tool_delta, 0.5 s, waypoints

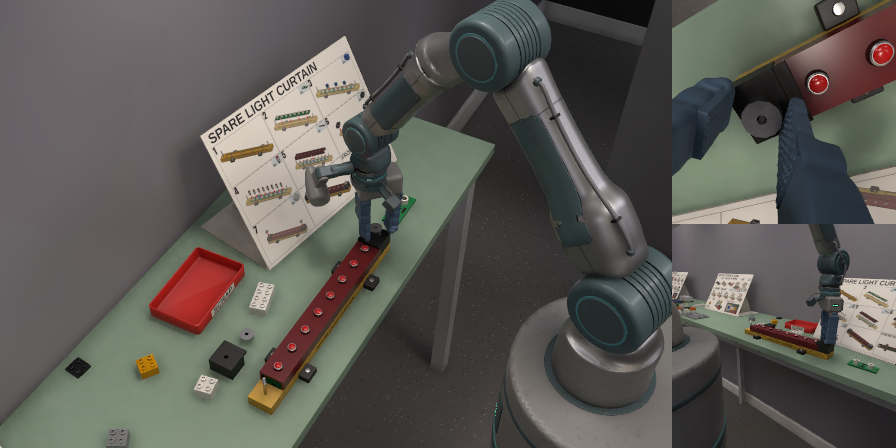R 60 1210 1173, 1 100 0, -96 1 -30, 36. Base. Camera 1276, 0 71 70, 100 0 0

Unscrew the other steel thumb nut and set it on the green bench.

R486491500500500630500 B500500500
